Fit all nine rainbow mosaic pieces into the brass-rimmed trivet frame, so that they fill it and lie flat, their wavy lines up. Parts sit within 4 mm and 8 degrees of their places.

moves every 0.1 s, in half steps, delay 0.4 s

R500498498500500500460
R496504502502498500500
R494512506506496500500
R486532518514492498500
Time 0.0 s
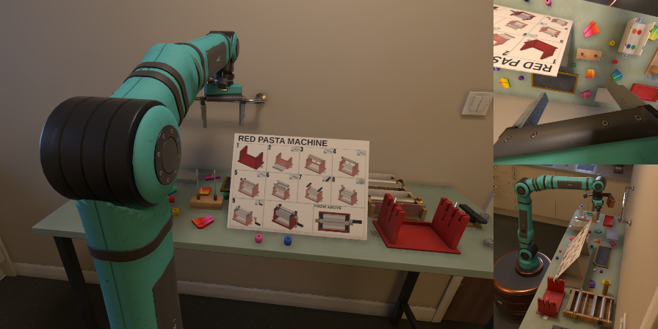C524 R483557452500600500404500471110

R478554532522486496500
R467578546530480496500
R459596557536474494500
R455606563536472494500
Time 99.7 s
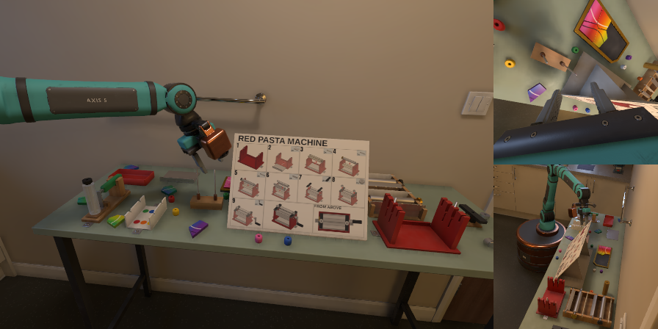C524 R476586432538592513569463562055

R477586438450482487500
R481576456460486491500
R488558472476492494500
R492540484486496498500
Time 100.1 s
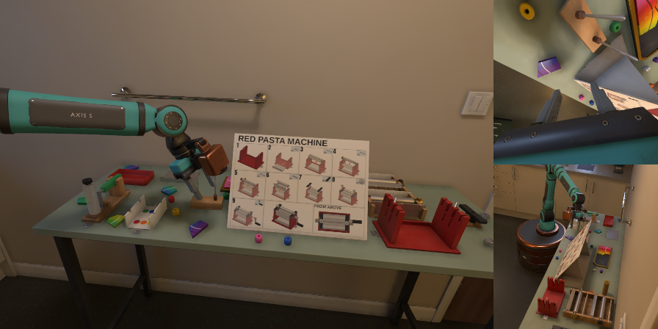C524 R473600414543590496553479582055

R496522492
hold
R498502498
hold
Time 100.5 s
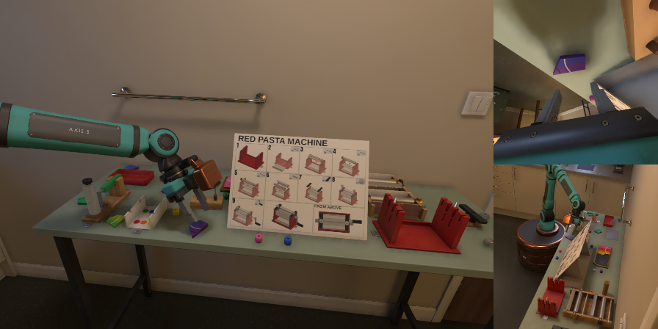C524 R470614406549585478544498590055

hold
R498498498500500500529
hold
hold
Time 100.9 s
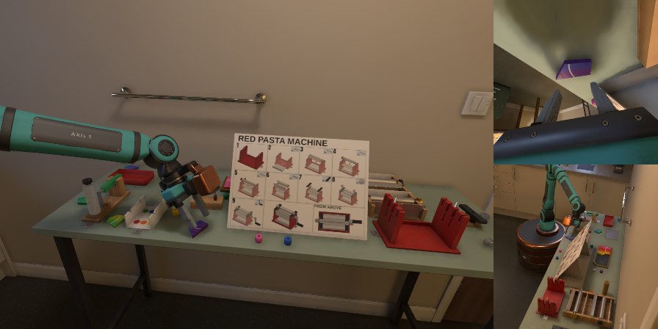C524 R470617405549584476543500590055

R500496498
hold
hold
hold
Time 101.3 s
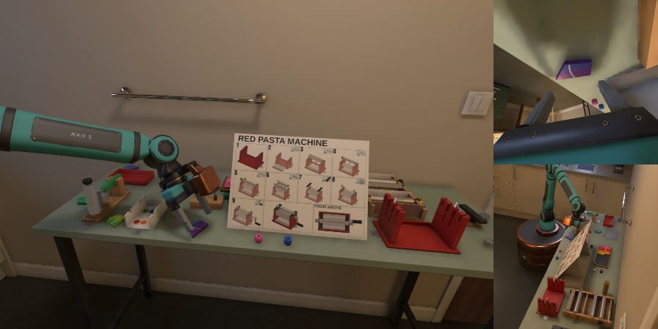C524 R470617405549584476543500590084

R498510496
R500520496
R500528496
R500528496
R500524496
R500520496
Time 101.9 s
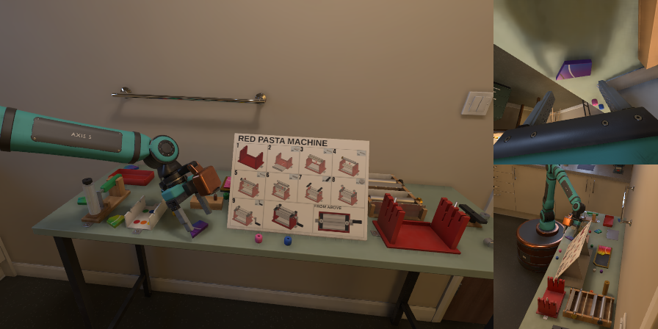C524 R470618405549584476543500590084

hold
R498504498
hold
hold
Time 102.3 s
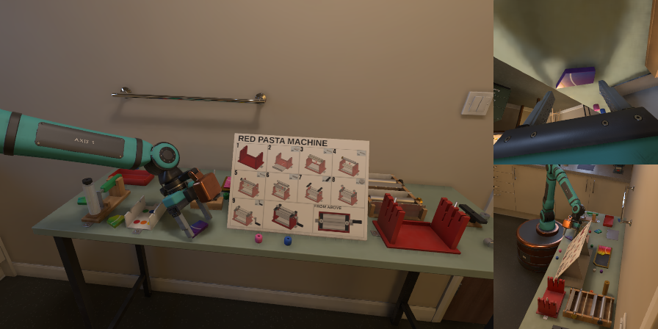C524 R470623405549584476543500590084

hold
R500498498500500500496
hold
hold
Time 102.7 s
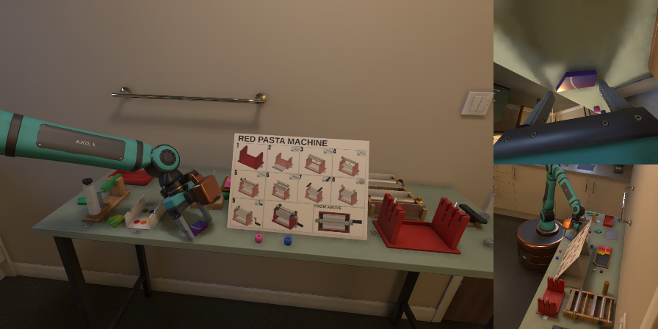C524 R470624405549584476543500590084

hold
R498496498
R498496498500500498496
hold
R498498498500500500496
hold
R500498498502500500496
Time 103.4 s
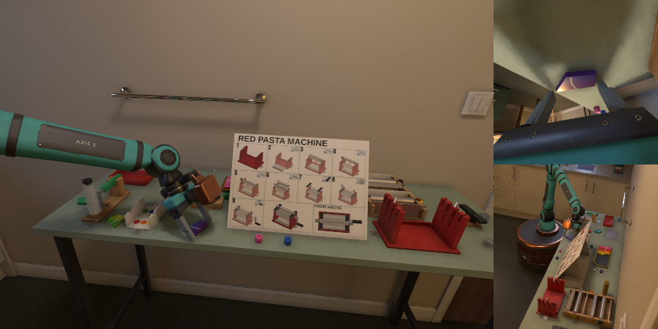C524 R470624405549584476543500590076

hold
hold
R498498498500500500500
hold
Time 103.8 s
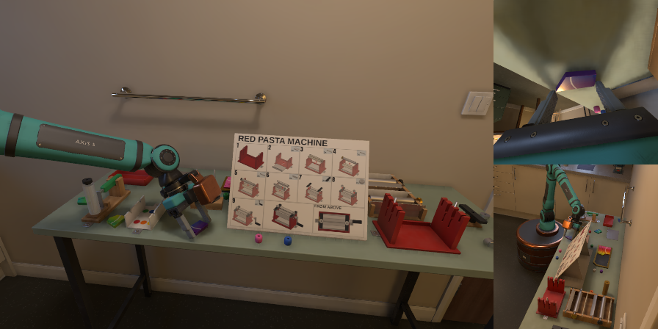C524 R470624405549584476543500590072

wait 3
R500486498
R500470500502500500500
R500444506508498502500
R502418516514494506500
R506396528522490510500
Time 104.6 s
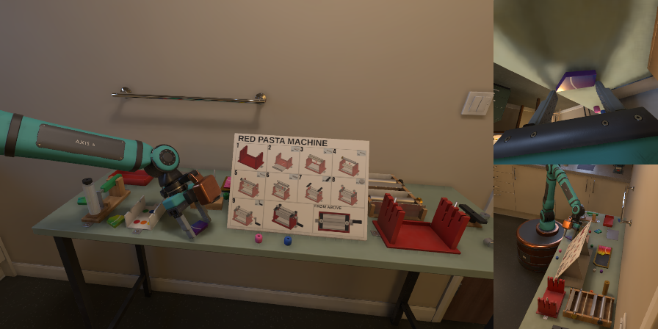C524 R470624405549584476543500590072

R509380540530486514500
R513374554534484516500
R513376568534482516500
R517386582528482512500
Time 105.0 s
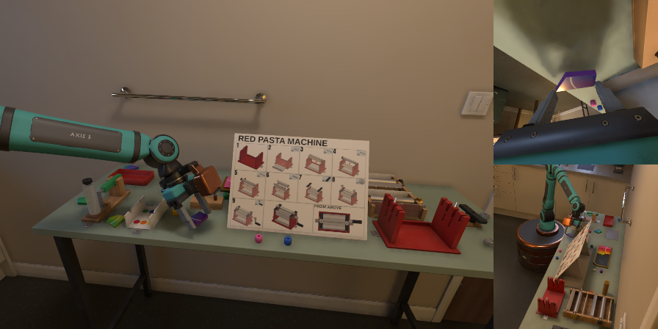C524 R470615407548586481542497591072

R521396592522482508500
R525410602516482506500
R529420610510482504500
R532432616502484500500
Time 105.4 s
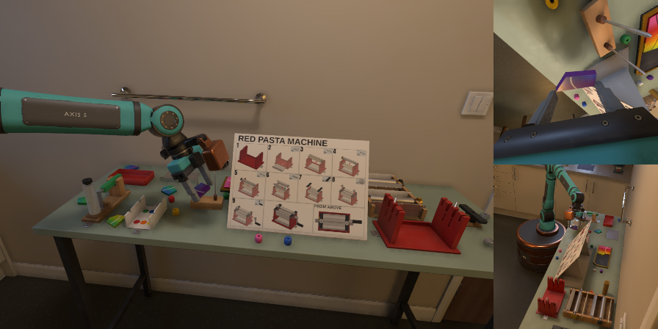C524 R472595416541591501534484592072

R538444623498486498500
R544460625492486494500
R548476627490486494500
R556494623488488490500
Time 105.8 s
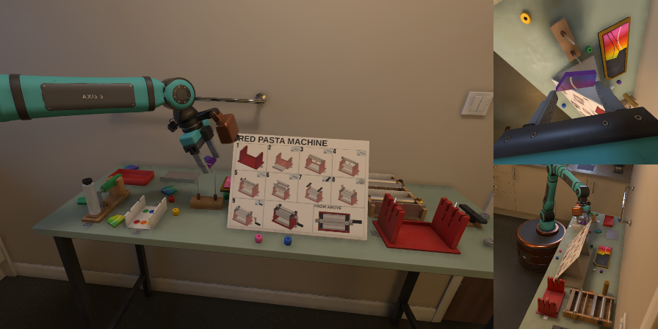C524 R477581433537592512526477594072

R566510615486488488500
R579532599488488486500
R591552581490488486500
R599570557494490484500
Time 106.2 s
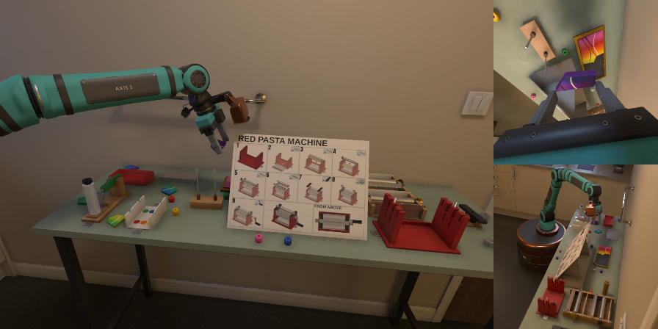C524 R484574454538592511517481597072

R601580539496490484500
R604586525496492484500
R604588515494494486500
R608590509492496488500
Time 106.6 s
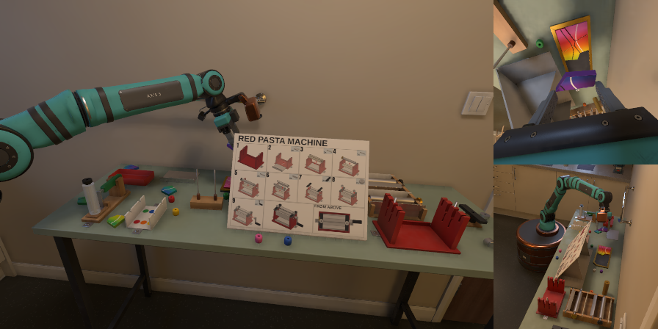C524 R498580471544590507510487599072

R606588505488496490500
R600584501488498492500
R590582499488498494500
R574574497490500496500
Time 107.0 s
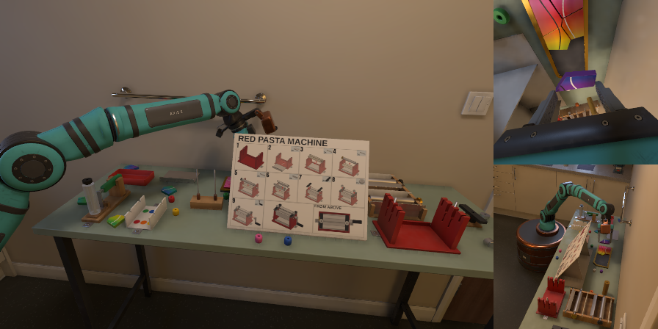C524 R515595475550586507504490599072

R556564497492500496500
R534548498
R518532498
R506516498
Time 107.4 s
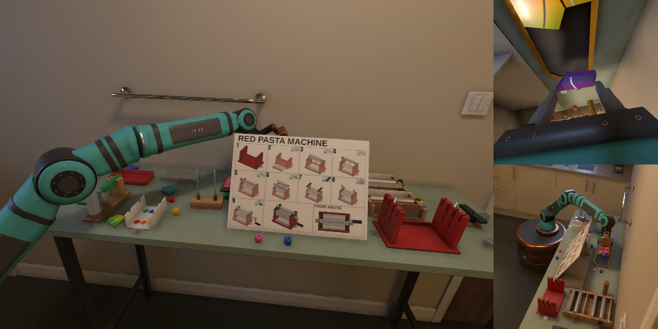C524 R532609476554584502502496600072

hold
hold
hold
hold
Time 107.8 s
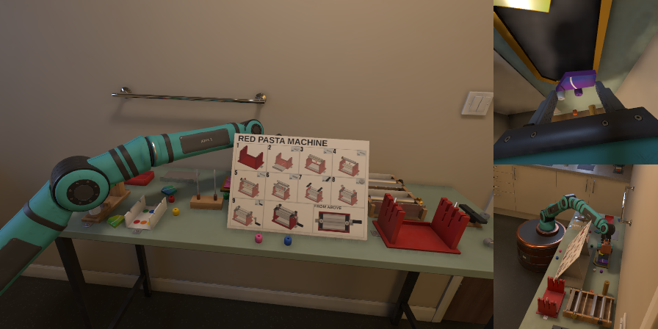C524 R538618476555584499503499600072

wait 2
R498502498498498500500
R496506498
R496510498
R498508498
R498508498
R500508498
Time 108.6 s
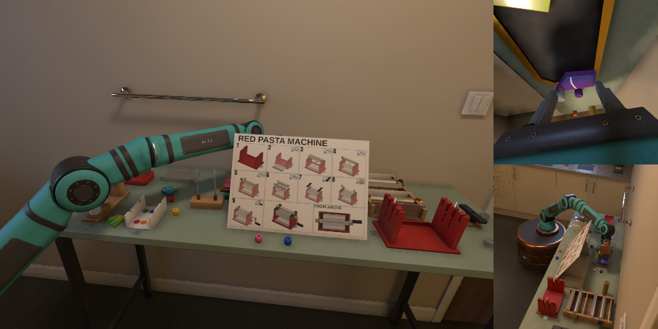C524 R538619476555584499502500600072

R502506500
R504504500
R504504500
R502504498
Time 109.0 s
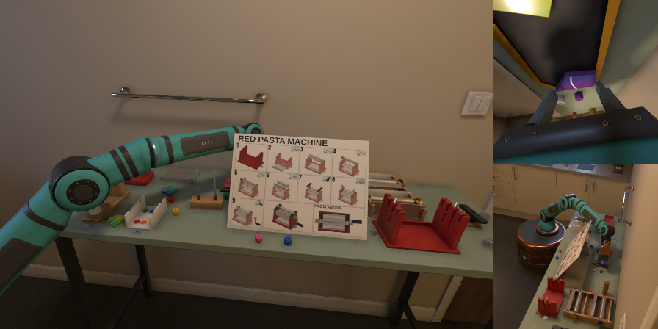C524 R538621476555584499502500600072

R500502498
hold
hold
hold
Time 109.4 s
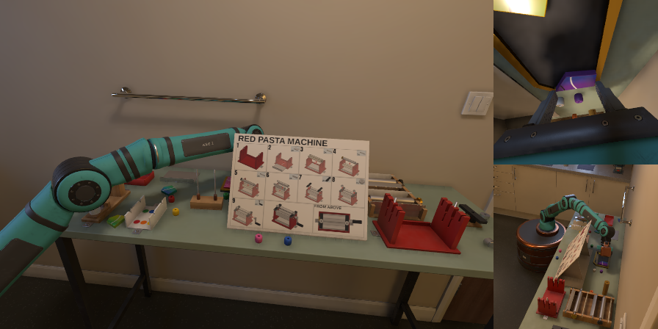C524 R538622477555584499502500600072

R498498498500500500510
R498498498500500500506
hold
hold
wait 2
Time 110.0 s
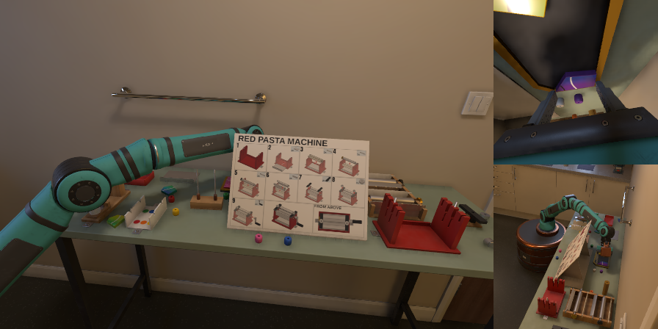C524 R538623477555584499502500600082

R498482498
R498470498
R498458498
R498458498
R500468498
hold
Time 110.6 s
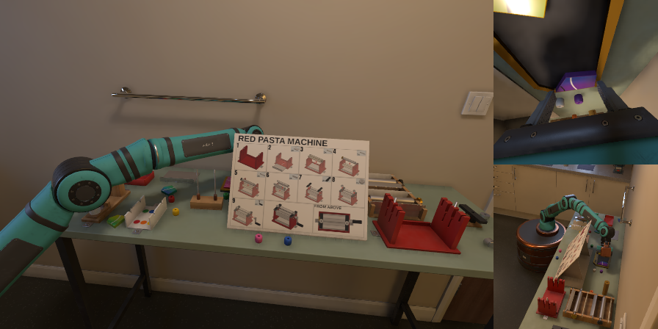C524 R538623477555584499502500600078

hold
hold
R498496498
hold
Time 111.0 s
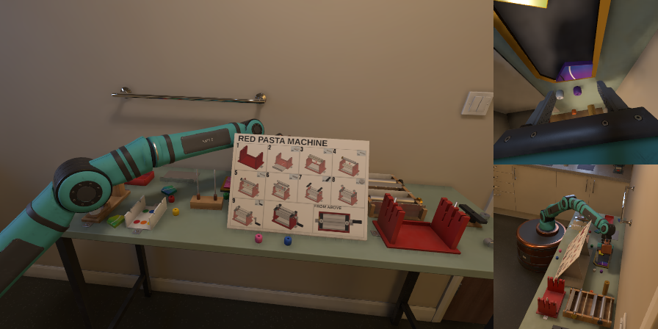C524 R538616477555584499502500600078

R492494498502500500496
R484492500504500502500
R464486504508498506496
R440478509512496510500
R412470515516496516496
R390464519520496520500
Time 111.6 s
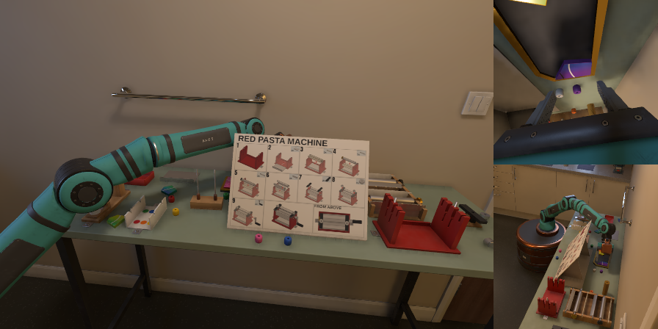C524 R538616477555584499502500600074

R376464520522496522496
R370464522522494522500
R366468524522494520496
R364472524520496518500
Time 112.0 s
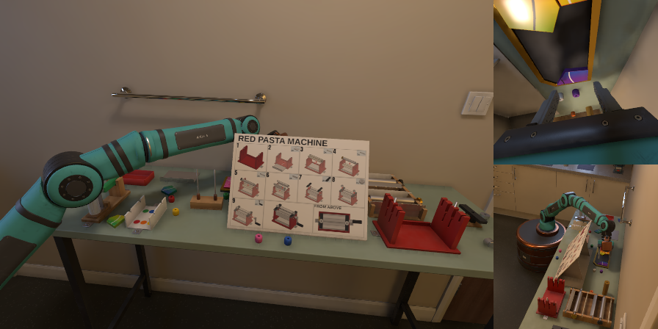C524 R530614478551586505500495600066

R364480522518496516496
R364486522516498516500
R362492524512498514496
R362496524510498512500
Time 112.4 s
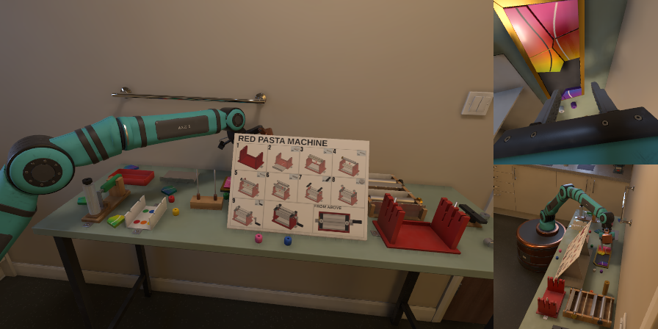C524 R510608483540590516499483598058

R362498524508498510496
R364500522506500508500
R364502524506500506496
R364504524504500506500
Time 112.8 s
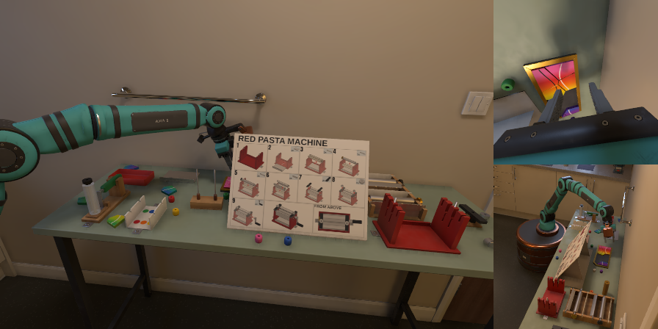C524 R487606487532591525499473596050

R364504524504500506496
R364506524504502506500
R364506524504502506496
R364504526502500506500
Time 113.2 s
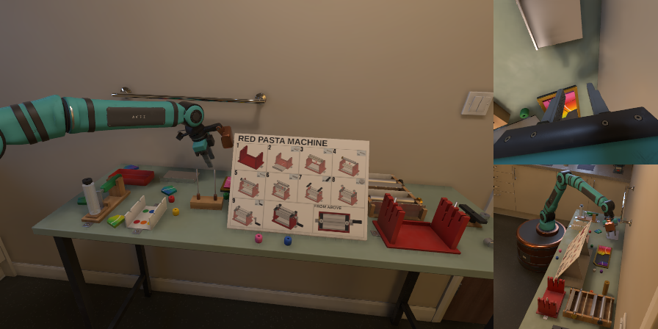C524 R465607492528592529501470595042

R364504526502500508496
R364504526502500508500
R364504526504500508496
R364504526506500508500
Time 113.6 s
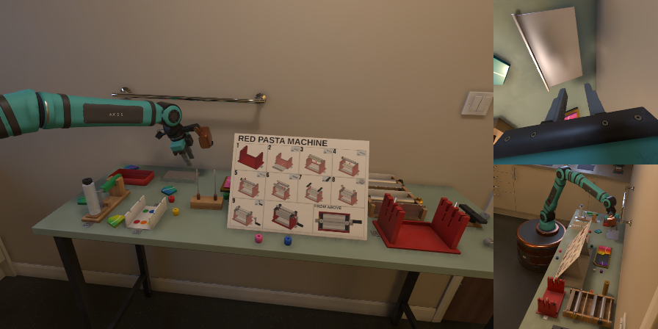C524 R442608496526592531502467595034

R364504528506500510496
R366502528508500510500
R366502530510498512496
R366502532512498514500
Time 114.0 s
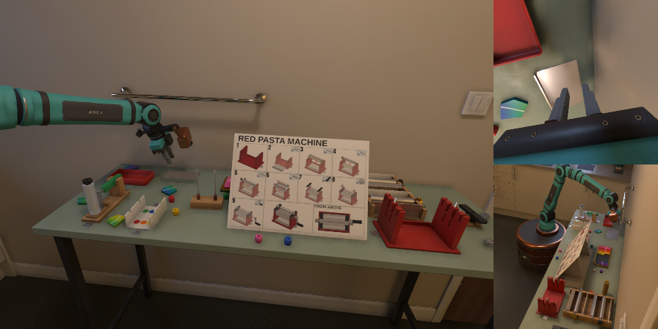C524 R420609501522592532504466594026

R370500534514498514496
R376502532516498516500
R394508531516498516497
R414516523514498514500
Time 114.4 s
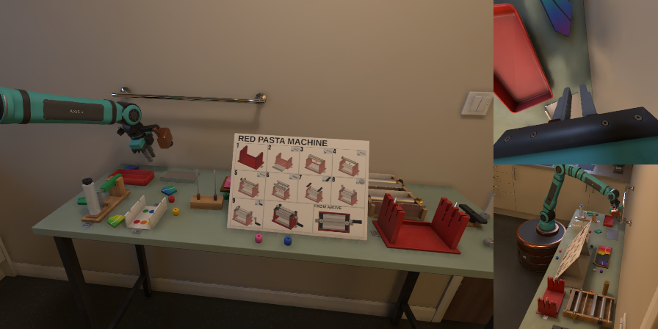C524 R398611506517592536506463593018

R440522517512498510497
R464524510
R482518504504498504497
hold
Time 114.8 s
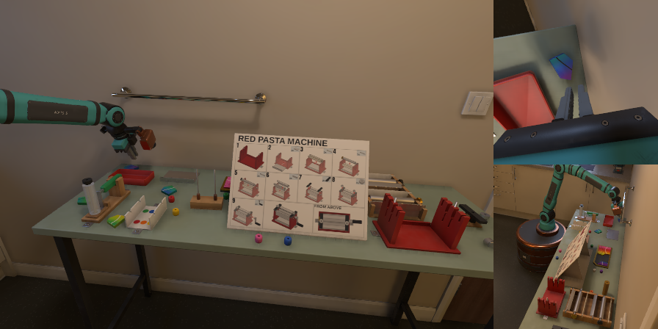C524 R377612512510590543508456590011

hold
hold
hold
hold
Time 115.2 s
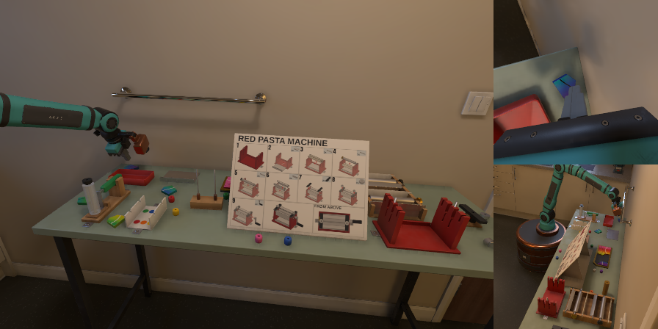C524 R369616515505588547509452587000

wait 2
R498510498
R498522498
R498530498
R498530498
R500524498
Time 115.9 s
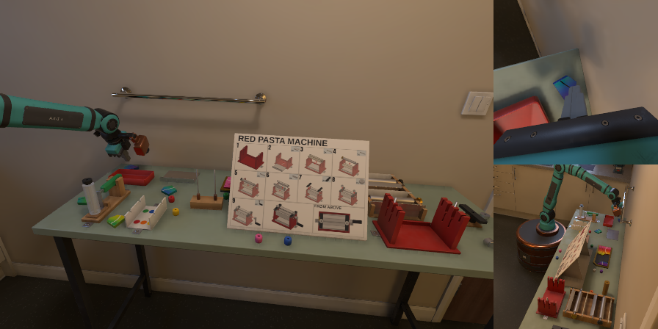C524 R369616515505588548509452587000

R498520496
R494512494
R486504492
R474500486
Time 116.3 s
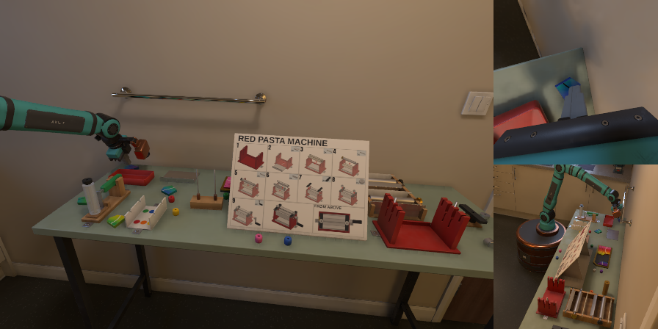C524 R369621515505588548509452587000

R464500484
R458500479
R458500479
R464500482
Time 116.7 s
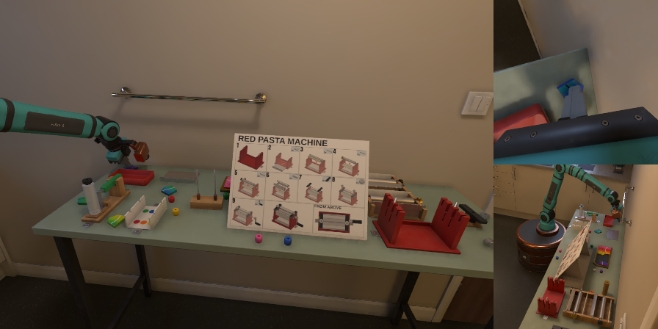C524 R368623514505588548509452587000

R470500486
R482496490500500500500
R490492494
R496484496
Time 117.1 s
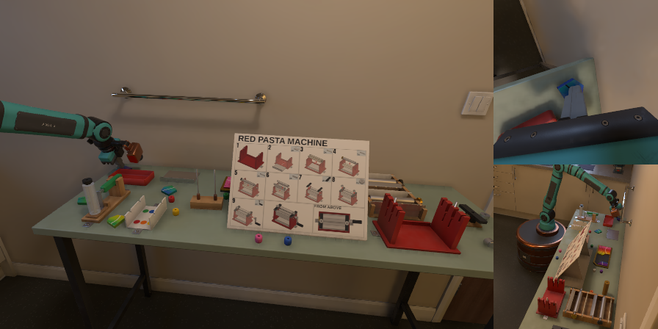C524 R362623511505588548509452587000

R498474498
hold
R500484498
hold
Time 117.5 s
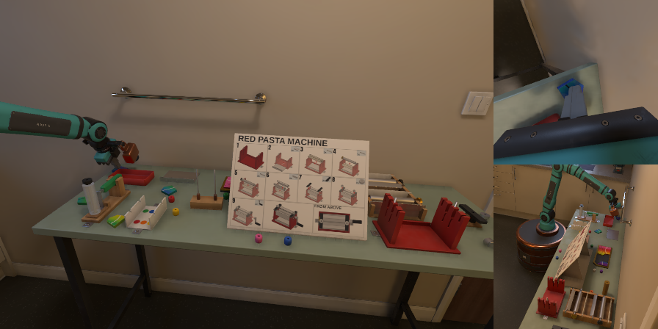C524 R359623510505588548509452587000

hold
hold
R498486498500500500540
R498472498498500498540
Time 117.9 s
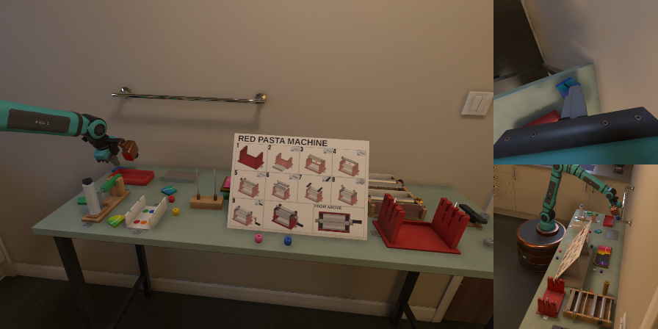C524 R359620510505588548509452587000

R500450496490500492540
R500434496480500484528
R502442496464500470500
R506462496449502457500
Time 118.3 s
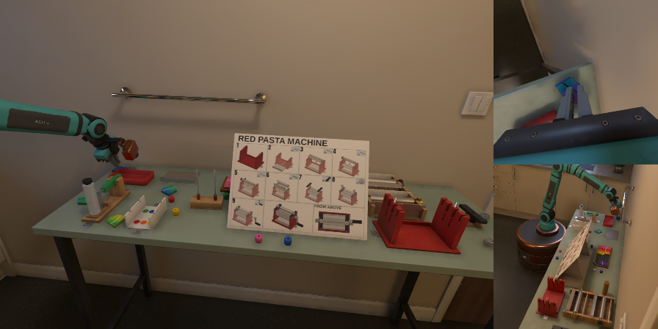C524 R359620510505588548509452587019

R508488496441502449500
R510506496443504447500
R506522496453502455500
R504532496464502468500
